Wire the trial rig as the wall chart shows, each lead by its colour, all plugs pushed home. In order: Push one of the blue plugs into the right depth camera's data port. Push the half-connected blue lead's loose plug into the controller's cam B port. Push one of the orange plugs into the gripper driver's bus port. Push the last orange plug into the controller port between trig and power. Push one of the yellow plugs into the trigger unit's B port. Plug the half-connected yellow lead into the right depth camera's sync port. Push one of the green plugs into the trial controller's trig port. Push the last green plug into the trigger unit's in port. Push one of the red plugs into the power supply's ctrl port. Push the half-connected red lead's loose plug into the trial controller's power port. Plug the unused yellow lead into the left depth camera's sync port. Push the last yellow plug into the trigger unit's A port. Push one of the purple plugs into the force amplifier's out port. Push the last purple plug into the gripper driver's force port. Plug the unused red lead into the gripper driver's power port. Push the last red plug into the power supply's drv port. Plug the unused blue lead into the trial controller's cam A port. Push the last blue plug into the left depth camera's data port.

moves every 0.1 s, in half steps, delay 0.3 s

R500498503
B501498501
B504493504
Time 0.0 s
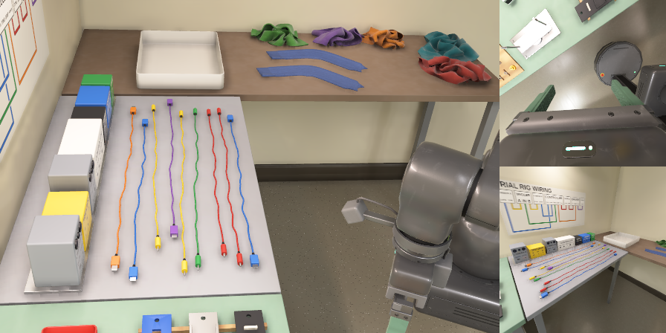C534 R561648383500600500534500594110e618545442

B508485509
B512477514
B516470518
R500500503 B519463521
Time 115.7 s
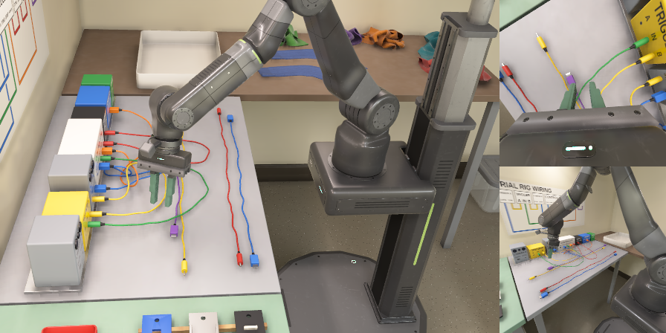C534 R466702501495597475402500517024e534583541

R546528415500474500500
R537530434500486500500
R520518464
hold
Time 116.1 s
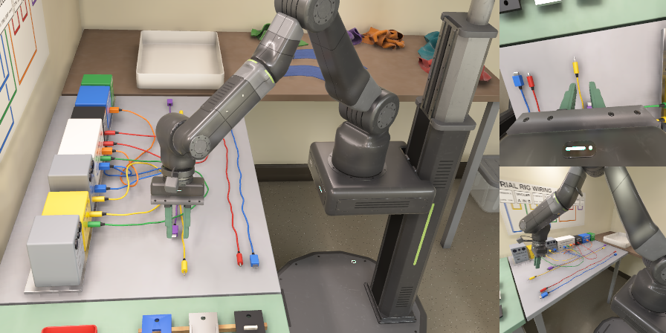C534 R477707480502597475400500491024e536588529

hold
hold
R501498501
hold
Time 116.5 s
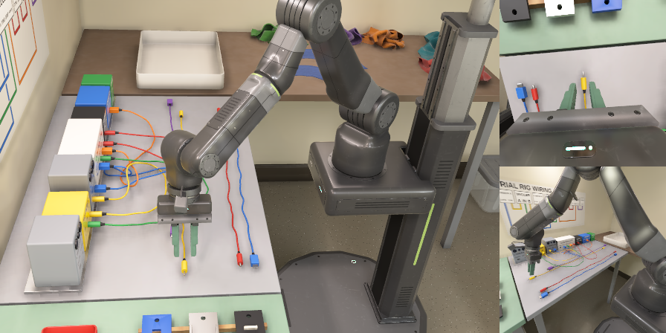C534 R480709475503597475401500488024e537590526

hold
R502498504
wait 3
R499514501499502501500
R497530503
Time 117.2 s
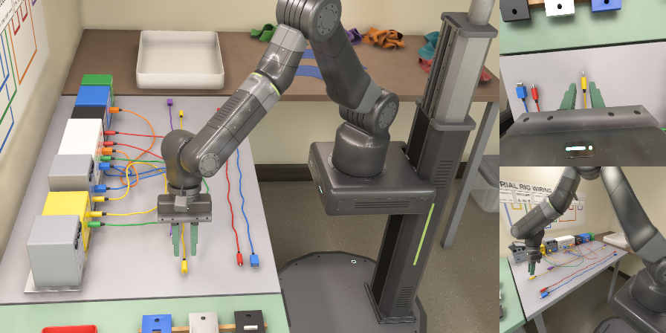C534 R480709475503597475401500489024e537590526

R500538503500502500500
R501534501
R501526501
R501518501500500500475
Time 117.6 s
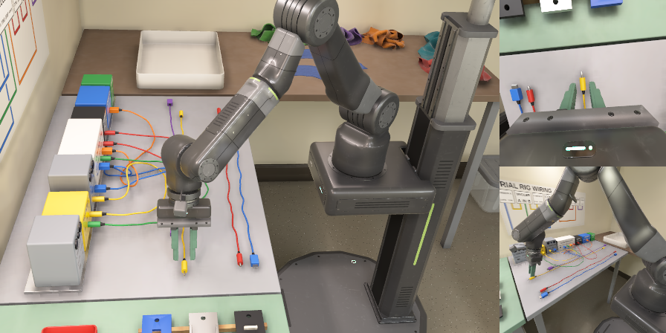C534 R479715475502597474401500490024e535592524

R501508501
hold
hold
hold
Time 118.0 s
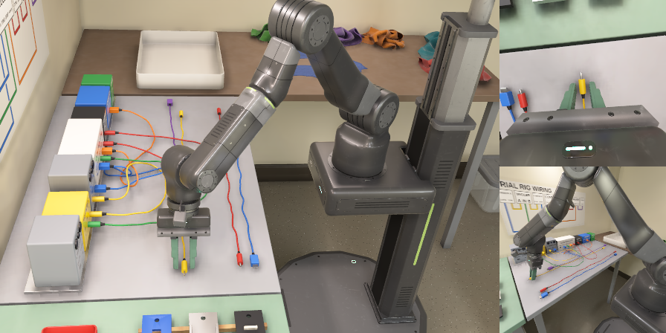C534 R479719475503597475401500490012e533595522

hold
R493470502500510500500
R483442501500524500500
R470434500499540501500
R460448499499552501500
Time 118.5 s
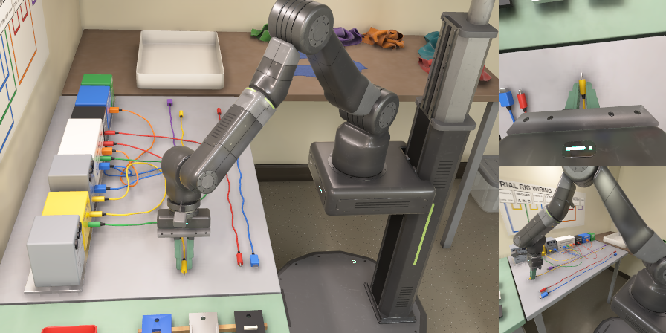C534 R478718475502597475400500493011e534594523

R453460497500556500500
R453466497500558500500
R453472500499560501500
R453476500499560501500
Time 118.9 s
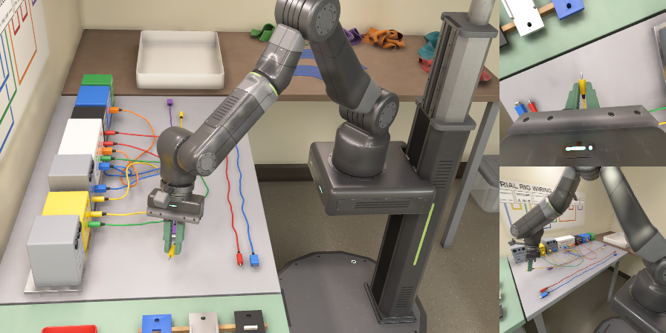C534 R470706474493597475404500527011e536590526

R452480502499558501500
R452482502500558500500
R451482503500558500500
R449486505499560501500
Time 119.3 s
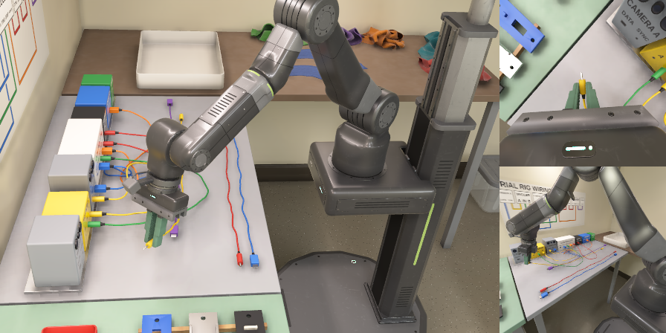C534 R460701474483596480425500566011e535591525

R447494508499560501500
R444508508499558501500
R448532506501550501500
R452550502501540501500
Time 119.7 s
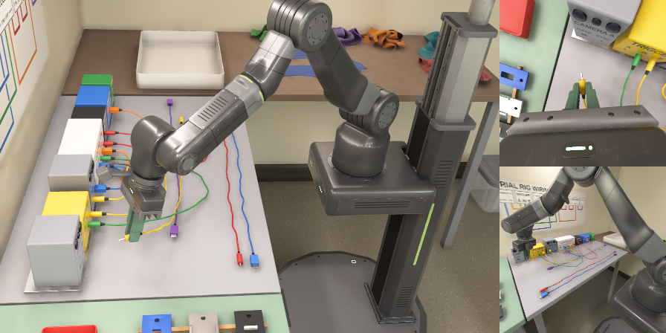C534 R449699475476596489460500592011e531596523

R457552499499524501500
R466542498
R482522499
R496506502
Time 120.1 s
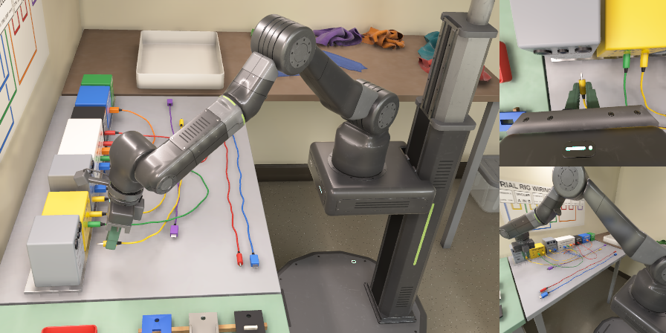C534 R438708475474596497488500599011e523608518

hold
hold
hold
hold
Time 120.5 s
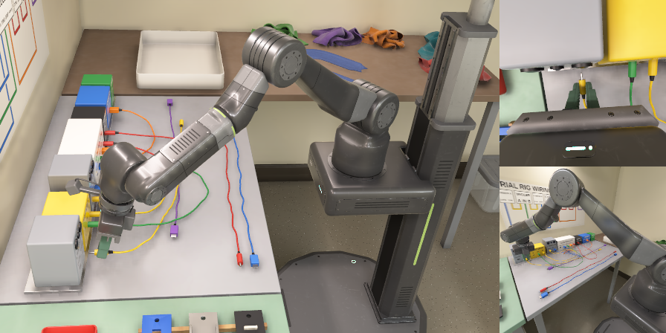C534 R435711475473596497489500599011e521611517

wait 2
R496498502
R492498500
R490498502
R490498502
R490498502
R490498499
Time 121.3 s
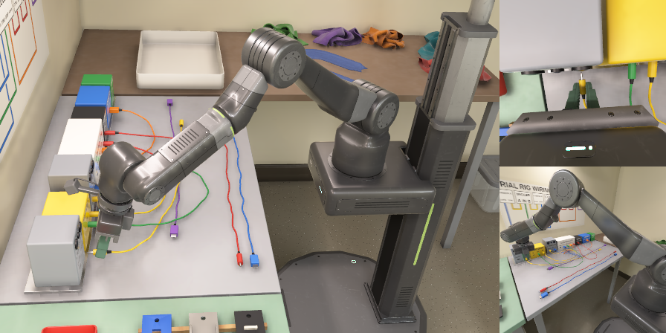C534 R434711474473596497489500599011e520612517

R490498499
R489498500
R489498500
R486498501
